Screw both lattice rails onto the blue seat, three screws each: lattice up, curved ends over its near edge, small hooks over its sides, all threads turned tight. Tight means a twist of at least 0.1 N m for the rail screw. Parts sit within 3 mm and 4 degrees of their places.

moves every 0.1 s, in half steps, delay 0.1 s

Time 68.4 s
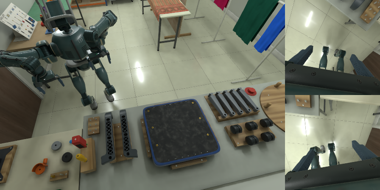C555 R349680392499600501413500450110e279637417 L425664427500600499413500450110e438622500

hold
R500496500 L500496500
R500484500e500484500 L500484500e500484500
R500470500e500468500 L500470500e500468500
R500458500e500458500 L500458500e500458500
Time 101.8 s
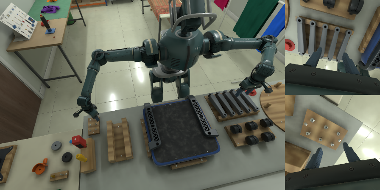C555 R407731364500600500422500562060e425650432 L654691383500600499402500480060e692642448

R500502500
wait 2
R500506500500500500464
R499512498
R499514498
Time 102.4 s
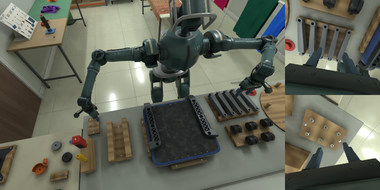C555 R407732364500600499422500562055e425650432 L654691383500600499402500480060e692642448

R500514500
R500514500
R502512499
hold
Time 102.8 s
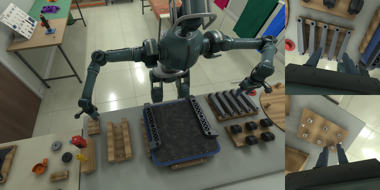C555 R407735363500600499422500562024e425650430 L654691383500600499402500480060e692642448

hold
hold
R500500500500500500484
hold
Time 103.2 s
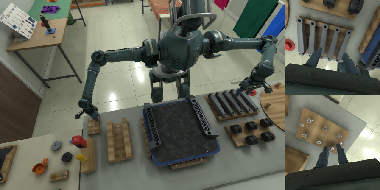C555 R407736363500600500422500562024e425650430 L654691383500600499402500480060e692642448

hold
hold
R499500498500500500497
R499500498500500500497
R500494500500500500497
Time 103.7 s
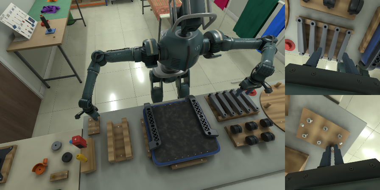C555 R407736363500600500422500562010e425650429 L654691383500600499402500480060e692642448

R498486501500500500497
R500474500500500500497
R503460500
R508442501
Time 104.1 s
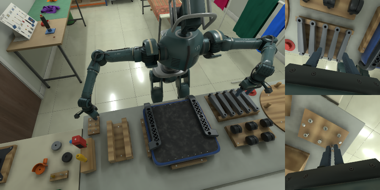C555 R407733363500600499422500562010e425650431 L654691383500600499402500480060e692642448

R517422503e501508532
R536414506e500506534
R559418509e501500532
R580434511e502500526
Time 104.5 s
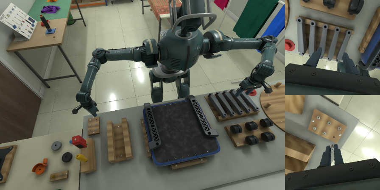C555 R411717364500600499422501562010e425651437 L654691383501600499402500480060e692642448

R594452513e501500519
R603468516e502502516
R609484517e501500504
R609494514e499498496
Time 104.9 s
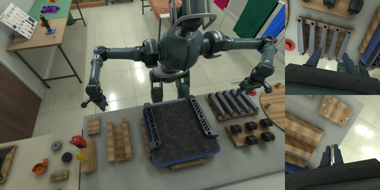C555 R431706367499600499422500562010e426651442 L654691383500600499402500480060e692642447

R612500515e499500486
R613500516e500502476
R612500515
R612502515
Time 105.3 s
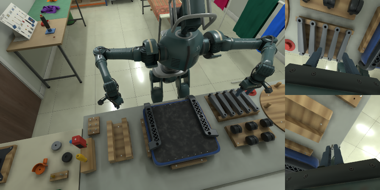C555 R457705371499600499422500562010e425651438 L654690383501600499402500480060e692642447

R612502515502500499500
R611500516
R611500516
R609500514
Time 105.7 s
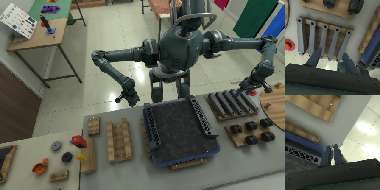C555 R479705374499600500422500562010e425649427 L654691383501600499402500480060e692642447

R609500514
R611500513
R613500512e560486372
R611500513e576484373
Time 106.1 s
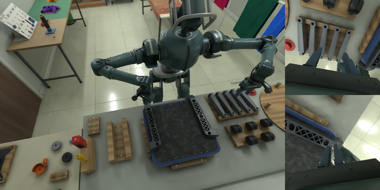C555 R502705377500600500422500562010e432647402 L654691383501600499402500480060e692642447

R609500517e589484381
R610500519e605488389
R611500516e611490402
R611500516
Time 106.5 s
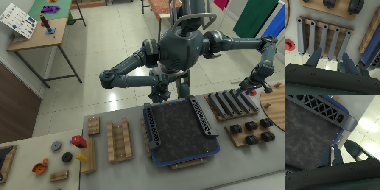C555 R529705382500600501422499562010e458643371 L654691383501600499402500480060e692642447

R611500516
R611500516
R611500516
R611500516e626496475
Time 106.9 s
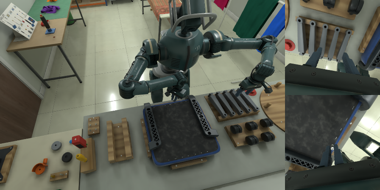C555 R550705385500600501422499562010e479643360 L654691383501600499402500480060e692642447

R611500516
R605500515
R594502513
R573512509
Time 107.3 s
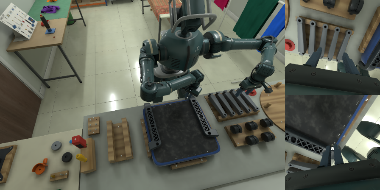C555 R576705389500600501422499563010e511643357 L654691383501600499402500480060e692643447

R549526506
R527532503
R510526500499500498500
R502516499
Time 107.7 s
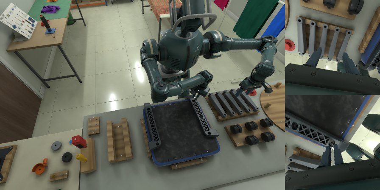C555 R586709390500600501422499562010e518646358 L654691383501600499402500480060e692643447

R500506500
hold
hold
R499502498
R499506498
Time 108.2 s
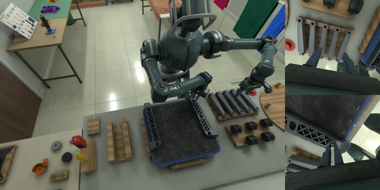C555 R586712390501600501422500563010e518647358 L654691383500600499402500480060e692643447

R497508500
R497510500
R500512500
R500510500
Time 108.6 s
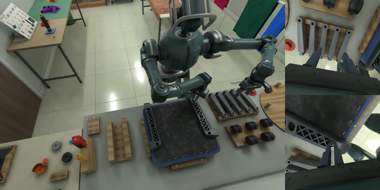C555 R586713390501600501422500563010e518648358 L654691383500600499402500480060e692643447

R500510500
R500510500
R500510500
R500510500
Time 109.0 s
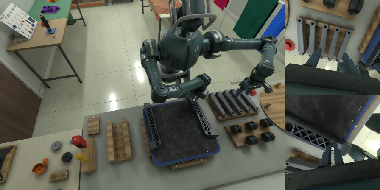C555 R586715390501600501422500563010e518649358 L654691383500600499402500480060e692643447

R500508500
hold
hold
hold
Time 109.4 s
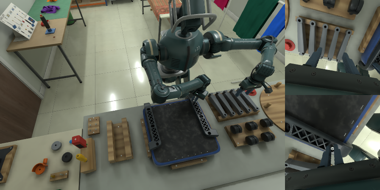C555 R586717390501600501422500563010e518650358 L654691383500600499402500480060e692643447

R500500500500500500514
hold
hold
hold
R500494500
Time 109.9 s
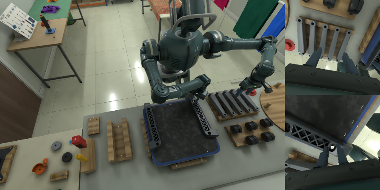C555 R586717390500600501422500563024e518650358 L654691383500600499402500480060e692643447

R500482500
R486472498
R463464493
R435468485
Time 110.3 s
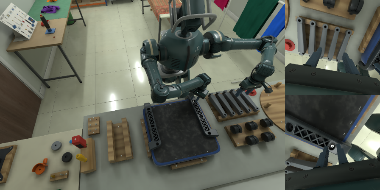C555 R585714390501600501422500562024e517648358 L654691383500600499402500480060e692643447

R410480481
R396492479
R393498479
R393502479
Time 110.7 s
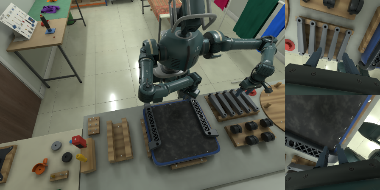C555 R567709386501600501422500563024e497645357 L654691383500600499402500480060e692643447

R393502479e378492532
R393502479e381492544
R395502478
R393504479
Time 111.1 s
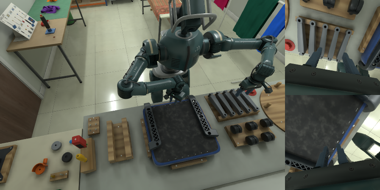C555 R543709381501600501422501563024e470644364 L654690383500600499402500480060e692642448

R393502479
R392500477
R393502479
R393502479
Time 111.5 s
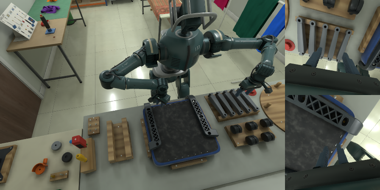C555 R520709376501600500422501562024e445645382 L654691383500600499402500480060e692642448

R393502479
R393502479
R393502479
R393502479
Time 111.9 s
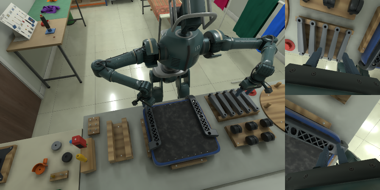C555 R497710372501600500422501563024e430647406 L654691383500600499402500480060e692642448

R393500479e483512582
R393500479e490512571
R395502478e494512559
R396502479
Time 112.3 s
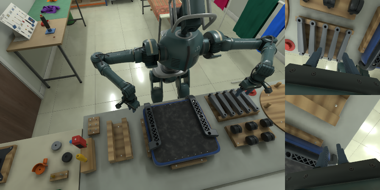C555 R473710367501600500422501563024e426649425 L654691383500600499402500480060e692643448

R393502479
R394502480
R396502479
R395502478e501504504
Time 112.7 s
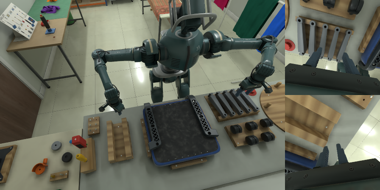C555 R447711362501600500422501563024e425650433 L654691383500600499402500480060e692642448

R395502478e500506497
R395504478
R398510478
R409530480
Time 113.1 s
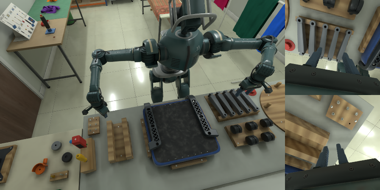C555 R427711357501600500422501563024e425650432 L654691383500600499402500480060e692642448

R425560483
R449576488
R473576493
R489566495
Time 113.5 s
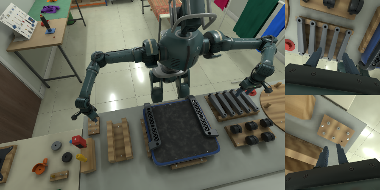C555 R410724354500600500422500563024e426649424 L654691383500600499402500480060e692643448

R496552498
R500538500
R500526500
R500516500
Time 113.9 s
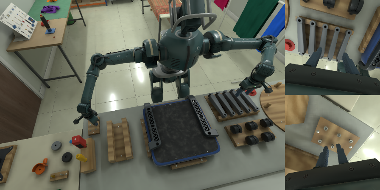C555 R409734354500600500422500563024e426650420 L654691383500600499402500480060e692642448

hold
hold
hold
R500500500500500500484
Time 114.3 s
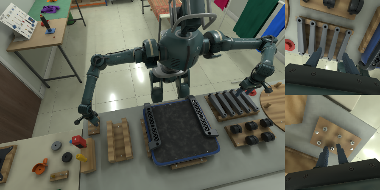C555 R409736354500600500422500563024e427650420 L654691383500600499402500480060e692642448

hold
hold
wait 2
R500500500500500500497
R502494499500500500497
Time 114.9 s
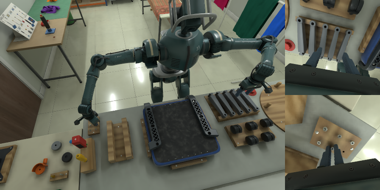C555 R409736353500600500422500563010e427650420 L654691383500600499402500480060e692642447

R500486500500500500497
R500472500500500500497
R503460500500500500497
R508442501
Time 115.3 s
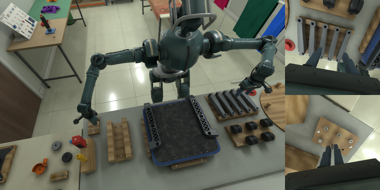C555 R409732353500600500422500562010e426649421 L654691383500600499402500480060e692642447

R518422501e498502528
R537412500e498506531
R562416500e498506524
R583434502
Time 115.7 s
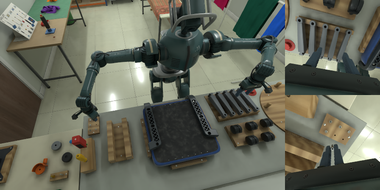C555 R415715354500600499422500563010e425650427 L654691383501600499402500480060e692642447

R596454502
R606470502
R611484503
R613492502
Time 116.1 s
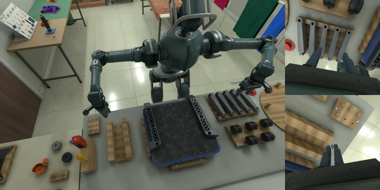C555 R440705354499600499422500563010e425649428 L654691383501600499402500480060e692643447

R613498502
R613500502
R613502502
R613502502
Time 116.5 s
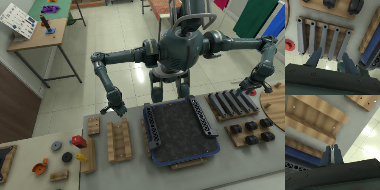C555 R461705355499600500422500562010e426649423 L654691383501600499402500480060e692643447

R613500502
R612500500
R612500500e528486420 Le498500501
R613500502e536478417
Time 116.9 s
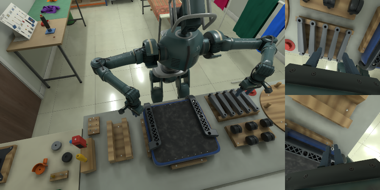C555 R486705356500600500422500562010e429648408 L654691383501600499402500480060e692642447

R610498502e545482413
R613500502
R613502502
R611500503
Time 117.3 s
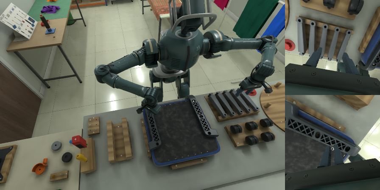C555 R510705356500600500422500562010e440644389 L654691383501600499402500480060e692642447

R611500503
R613500502e587488426
R613500502e595490433
R613500502e599492443
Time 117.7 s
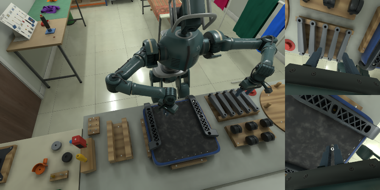C555 R535705357500600501422500563010e458642371 L654691383501600499402500480060e692642447

R611500503
R611500503
R613498502
R613500502
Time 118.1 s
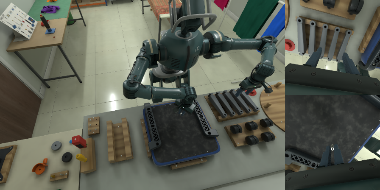C555 R559705358500600501422499563010e481641360 L654691383501600499402500480060e692643447

R611500503
R604502504
R596502502
R577512501
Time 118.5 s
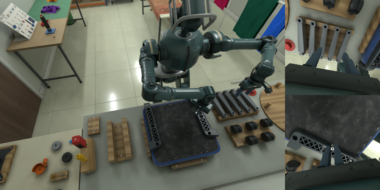C555 R583705359500600501422499563010e505643357 L654691383501600499402500480060e692643447

R552526500
R526532498
R509526499
R502516499
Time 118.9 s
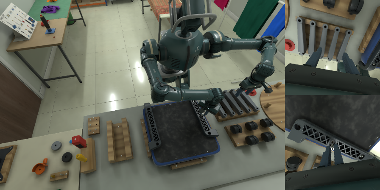C555 R593711359500600501422499563010e518646358 L654691383501600499402500480060e692643447

hold
R500502500
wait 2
R500502500
R497504500
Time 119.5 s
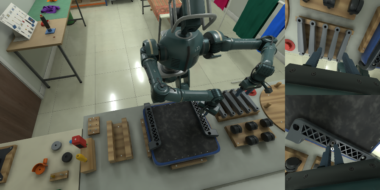C555 R593712359501600501422500562010e518647358 L654691383500600499402500480060e692643447

R497508500
R497510500
R498510501
R498510501
